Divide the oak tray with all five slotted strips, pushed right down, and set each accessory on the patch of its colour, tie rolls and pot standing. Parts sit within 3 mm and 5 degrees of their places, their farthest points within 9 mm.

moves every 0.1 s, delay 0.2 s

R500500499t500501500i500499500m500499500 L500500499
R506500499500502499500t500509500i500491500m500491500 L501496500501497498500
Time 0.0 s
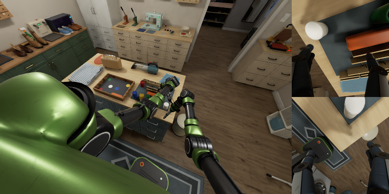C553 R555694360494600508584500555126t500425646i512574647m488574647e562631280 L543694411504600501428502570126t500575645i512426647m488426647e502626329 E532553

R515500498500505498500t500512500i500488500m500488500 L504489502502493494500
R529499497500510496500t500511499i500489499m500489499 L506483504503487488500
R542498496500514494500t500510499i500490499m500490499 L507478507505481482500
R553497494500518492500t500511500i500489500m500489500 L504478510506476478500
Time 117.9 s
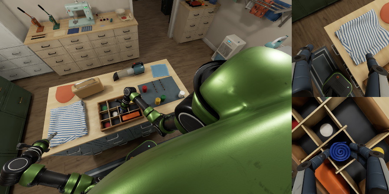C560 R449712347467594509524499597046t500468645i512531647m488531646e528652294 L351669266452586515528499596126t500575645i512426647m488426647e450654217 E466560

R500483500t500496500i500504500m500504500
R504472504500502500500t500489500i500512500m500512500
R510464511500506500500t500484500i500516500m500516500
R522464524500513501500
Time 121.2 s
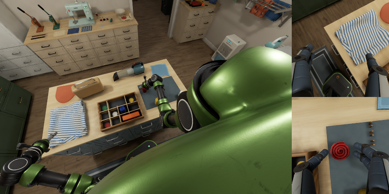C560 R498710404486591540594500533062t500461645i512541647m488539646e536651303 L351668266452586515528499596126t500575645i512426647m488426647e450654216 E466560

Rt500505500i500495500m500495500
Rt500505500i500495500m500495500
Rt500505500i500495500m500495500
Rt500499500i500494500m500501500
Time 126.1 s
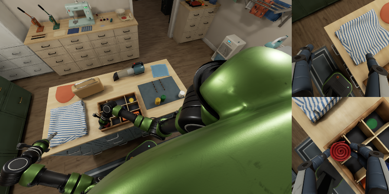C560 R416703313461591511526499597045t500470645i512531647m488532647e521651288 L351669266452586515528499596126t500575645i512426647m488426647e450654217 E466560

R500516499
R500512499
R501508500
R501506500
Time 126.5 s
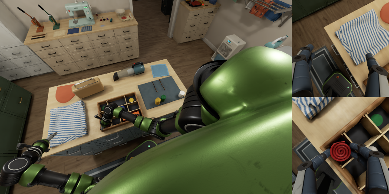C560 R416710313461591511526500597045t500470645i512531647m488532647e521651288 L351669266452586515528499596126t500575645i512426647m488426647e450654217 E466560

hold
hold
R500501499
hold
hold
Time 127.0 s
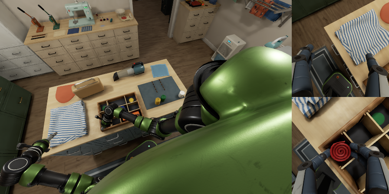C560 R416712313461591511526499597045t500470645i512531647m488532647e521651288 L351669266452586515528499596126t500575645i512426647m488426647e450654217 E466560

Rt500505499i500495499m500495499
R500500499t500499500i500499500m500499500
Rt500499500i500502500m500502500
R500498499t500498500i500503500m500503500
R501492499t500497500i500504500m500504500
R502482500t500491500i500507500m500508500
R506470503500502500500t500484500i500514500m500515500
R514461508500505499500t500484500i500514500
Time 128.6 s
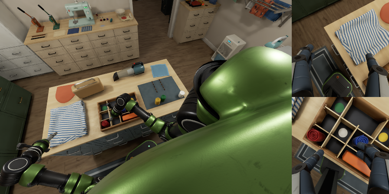C560 R444693328473594519556499583084t500449645i512550647m488550647e536654282 L351669266452586515528499596126t500575645i512426647m488426647e450654217 E466560

R562501528498528496500
R562502528498529497500
R561502529498530497500
R561502530499531498500
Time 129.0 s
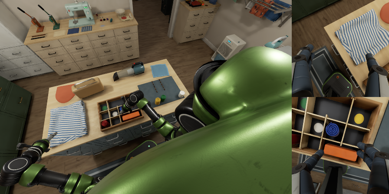C560 R466692339485596523579498561084t500449645i512550647m488550647e545654274 L351669266452586515528499596126t500575645i512426647m488426647e450654217 E466560

R561501531500532498500
R560501531501532499500
R560502532502531499500
R560502532504530500500
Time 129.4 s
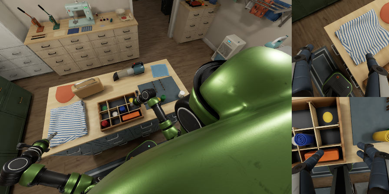C560 R488692350496597524596498526084t500449645i512550647m488550647e548653266 L351669266452586515528499596126t500575645i512426647m488426647e449654217 E466560

R561503531505530500500
R562505529507529500500
R560510525508527499500
R555515520508524499500
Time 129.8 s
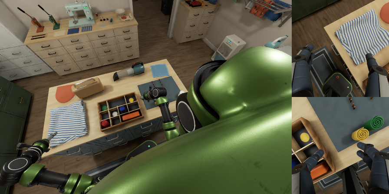C560 R510693362505596528599498489084t500449645i512550647m488550647e545652261 L351669266452586515528499596126t500575645i512426647m488426647e449654217 E466560

R539520512506517499500
R521523506504509499500
R508517502
R502509500501501499500
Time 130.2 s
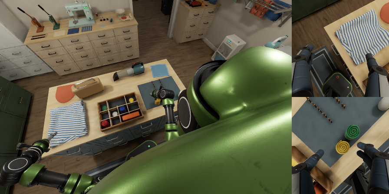C560 R528698369513594533593500463084t500449645i512550647m488550647e541651258 L351669266452586515528499596126t500575645i512426647m488426647e449654217 E466560

hold
hold
R500501499
R500502499t500505500i500497500m500496500
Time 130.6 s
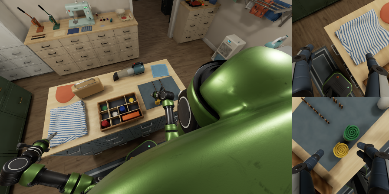C560 R529701370514593533592500461084t500449645i512550647m488550647e541651257 L351669266452586515528499596126t500575645i512426647m488426647e449654217 E466560

R500504499i500496500m500495500
R500508499t500505500m500495500
R500512498t500505500i500496500m500495500
R501515498t500505500i500496500m500495500
R501516498t500505500i500496500m500495500
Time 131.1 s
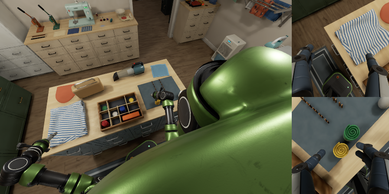C560 R529702370514593533592500461076t500453645i512547647m488546647e541651258 L351669266452586515528499596126t500575645i512426647m488426647e449654217 E466560

R501515498t500505500i500495500m500495500
R500513499t500505500i500495500m500495500
R500511499t500505500i500495500m500495500
R500509499t500505500i500495500m500495500
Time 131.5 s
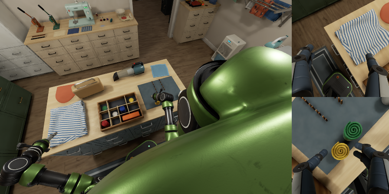C560 R529708369514593533592500461065t500459645i512542647m488540647e541651257 L351669266452586515528499596126t500575645i512426647m488426647e449654217 E466560

R500506499t500505500i500495500m500495500
R500503499t500505500i500495500m500495500
Rt500505500i500495500m500495500
Rt500505500i500495500m500495500
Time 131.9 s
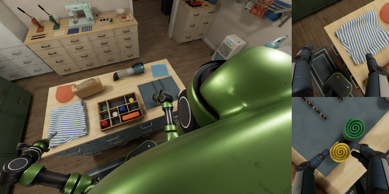C560 R529711369514593533592500461053t500465645i512536647m488534647e541651258 L351669266452586515528499596126t500575645i512426647m488426647e449654217 E466560

Rt500499500i500494500m500500499
R500501499t500501500i500499500m500499500
Rt500505499i500497499m500496499
Rt500511498i500495498m500493499
Rt500513497i500491498m500491498
Rm500491498
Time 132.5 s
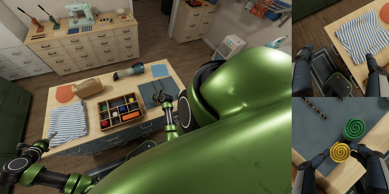C560 R529711369514593534592500461047t500468645i512531647m488532646e541651258 L351669266452586515528499596126t500575645i512426647m488426647e449654217 E466560

R500499499m500490498
R500492499
R499482499
R494468499500498500500
R486458500500495500500
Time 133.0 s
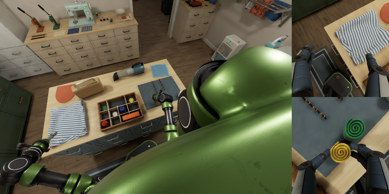C560 R529710369514593533592500461045t500469645i512531647m488532646e541651258 L351669266452586515528499596126t500575645i512426647m488426647e449654217 E466560

R469458503500489500500
R452465505500483500500
R438476507500478500500
R433486508500476500500
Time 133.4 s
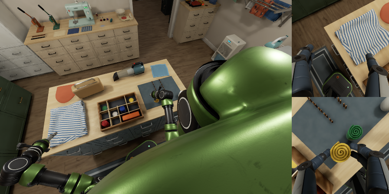C560 R524697370512593534594500467045t500469645i512531647m488532646e542652259 L351669266451586515528499596126t500575645i512426647m488426647e449654217 E466560

R430494508499475501500
R430498508499475501500
R429501508499475501500
R430504507500475500500
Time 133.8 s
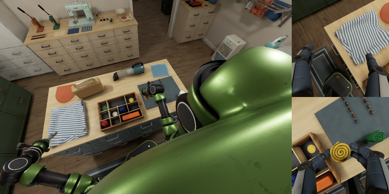C560 R501691373503593536600499495045t500469645i512531647m488532646e543653270 L351669266452586515528499596126t500575645i512426647m488426647e449654217 E466560

R433507507500476501500
R439511506500478501500
R455516505500484501500
R474520502500491500500
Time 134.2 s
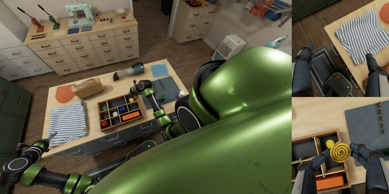C560 R476692376492593535597499525045t500469645i512531647m488532646e537654285 L351669266452586515528499596126t500575645i512426647m488426647e450654217 E466560

R489516500500496500500
hold
R500502499500499501500
hold
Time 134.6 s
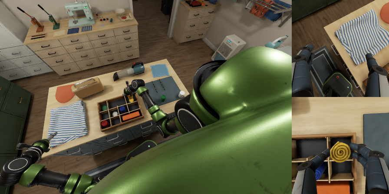C560 R463697377487593533592499539045t500469645i512531647m488532646e533653292 L351669266452586515528499596126t500575645i512426647m488426647e450654216 E466560

hold
hold
R500503499499500499500
R500506500
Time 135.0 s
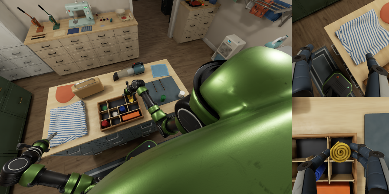C560 R463698377486593533592500540045t500469645i512531647m488532646e532653292 L351669266452586515528499596126t500575645i512426647m488426647e450654217 E466560

R500510499
R500514499
R500518499
R500521499
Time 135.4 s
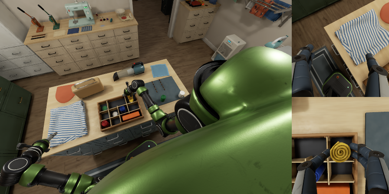C560 R463700377487594532592499540045t500469645i512531647m488532646e532652293 L351669266452586515528499596126t500575645i512426647m488426647e450654217 E466560

R500521499
R500519499
R500516499
R500512499
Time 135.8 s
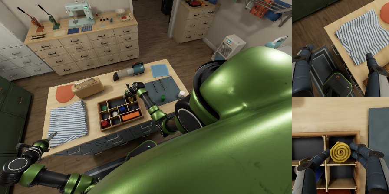C560 R463708377487594532592499540045t500469645i512531647m488532646e532652293 L351669266452586515528499596126t500575645i512426647m488426647e450654217 E466560

R500508499
R500505499
hold
hold
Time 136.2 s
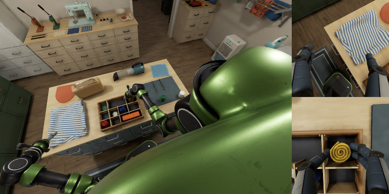C560 R463712377487594532592499540045t500469645i512531647m488532646e532652293 L351669266452586515528499596126t500575645i512426647m488426647e450654217 E466560

Rt500508498i500493499m500493499
R500500499t500503500i500498500m500497500
Rt500499500i500501500m500501500
R500498499t500498500i500502500m500502500
R500492499t500497500i500503500m500503500
R501482499t500496500i500504500m500504500
R508470499500502500500t500488500i500511500m500511500
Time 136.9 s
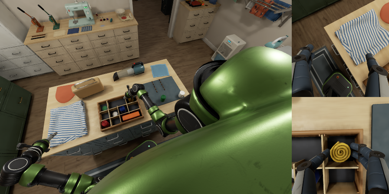C560 R463711377487594532592499540049t500467645i512533647m488534647e532652293 L351669266452586515528499596126t500575645i512426647m488426647e450654217 E466560

R519462499500503500500t500483500i500515500m500515500
R537464498501506500500i500513500
R553471498501508500500
R564481498502510501500
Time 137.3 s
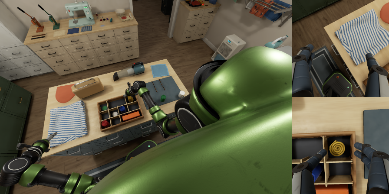C560 R467700377488594532593499538075t500453646i512545647m488546647e533653291 L351669266452586515528499596126t500575645i512426647m488426647e450654216 E466560

R569488498502511501500
R570495498502511500500
R570498498502511500500
R570501498502511500500
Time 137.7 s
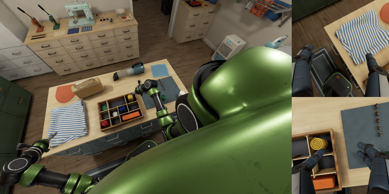C560 R490693377490593536597500526084t500449645i512550647m488550647e539654282 L351668266452586515528499596126t500575645i512426647m488426647e450654217 E466560

R570502498502511500500
R571503499502511499500
R570505499502511499500
R568509499502511499500
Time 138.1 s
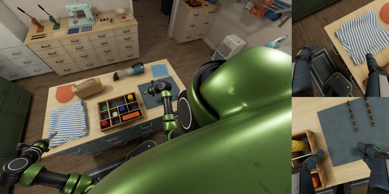C560 R516693377494592539599501513084t500449645i512550647m488550647e541654273 L351669266452586515528499596126t500575645i512426647m488426647e450654217 E466560

R561514498502510500500
R543519498502507499500
R524523499501504499500
R509517499
